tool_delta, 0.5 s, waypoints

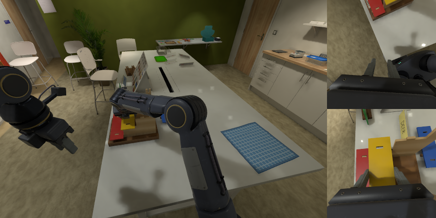R -202 496 584, -10 85 52, 98 0 20, 69. L -288 335 247, 5 99 14, 96 -1 -29, 34. Base. Head -21 38. Camera 619, 0 61 79, 100 0 0

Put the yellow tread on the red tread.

R498504503500500500490 L500500500
